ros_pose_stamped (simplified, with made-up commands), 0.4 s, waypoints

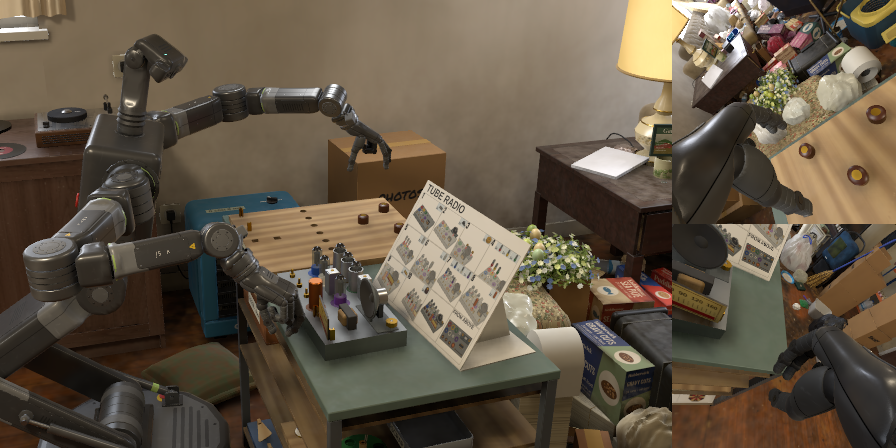R 365 -504 132, 5 -4 -100, 97 -25 5, 18, tips 15 30 124, 23 63 125, 6 63 126, -10 40 66, -22 39 59. L 693 319 172, 0 0 -100, -99 -15 0, 93, tips 15 8 124, 23 -98 126, 6 -102 125, -10 -40 67, -21 -39 60. Base. Camera 242 -2029 1006, 14 91 -39, 99 -15 1
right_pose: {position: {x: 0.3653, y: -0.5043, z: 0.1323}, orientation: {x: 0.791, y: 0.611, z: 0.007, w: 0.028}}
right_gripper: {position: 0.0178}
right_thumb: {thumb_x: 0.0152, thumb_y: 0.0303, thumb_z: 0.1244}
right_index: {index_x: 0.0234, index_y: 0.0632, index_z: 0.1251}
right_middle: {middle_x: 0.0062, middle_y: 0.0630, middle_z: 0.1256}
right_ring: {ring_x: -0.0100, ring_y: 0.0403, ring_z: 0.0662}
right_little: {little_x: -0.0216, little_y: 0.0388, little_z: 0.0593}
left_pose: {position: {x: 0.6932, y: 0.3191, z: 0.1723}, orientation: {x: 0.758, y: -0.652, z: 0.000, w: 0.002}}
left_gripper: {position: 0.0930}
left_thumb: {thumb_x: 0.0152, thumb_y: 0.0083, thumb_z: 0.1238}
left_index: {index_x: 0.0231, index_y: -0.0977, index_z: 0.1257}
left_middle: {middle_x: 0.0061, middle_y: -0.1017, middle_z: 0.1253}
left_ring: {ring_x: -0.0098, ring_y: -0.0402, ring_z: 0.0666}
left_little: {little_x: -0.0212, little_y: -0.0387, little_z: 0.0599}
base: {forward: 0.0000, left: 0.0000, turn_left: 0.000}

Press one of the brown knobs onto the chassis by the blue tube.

right_pose: {position: {x: 0.3647, y: -0.5039, z: 0.1328}, orientation: {x: 0.795, y: 0.606, z: 0.005, w: 0.031}}
right_gripper: {position: 0.0171}
right_thumb: {thumb_x: 0.0153, thumb_y: 0.0301, thumb_z: 0.1244}
right_index: {index_x: 0.0236, index_y: 0.0627, index_z: 0.1251}
right_middle: {middle_x: 0.0063, middle_y: 0.0626, middle_z: 0.1256}
right_ring: {ring_x: -0.0101, ring_y: 0.0400, ring_z: 0.0658}
right_little: {little_x: -0.0215, little_y: 0.0389, little_z: 0.0594}
left_pose: {position: {x: 0.7271, y: 0.3367, z: 0.1015}, orientation: {x: 0.757, y: -0.654, z: 0.000, w: 0.001}}
left_gripper: {position: 0.0548}
left_thumb: {thumb_x: 0.0151, thumb_y: -0.0133, thumb_z: 0.1245}
left_index: {index_x: 0.0237, index_y: -0.0788, index_z: 0.1256}
left_middle: {middle_x: 0.0061, middle_y: -0.0813, middle_z: 0.1253}
left_ring: {ring_x: -0.0098, ring_y: -0.0405, ring_z: 0.0668}
left_little: {little_x: -0.0213, little_y: -0.0388, little_z: 0.0596}
base: {forward: 0.0003, left: 0.0000, turn_left: -0.001}
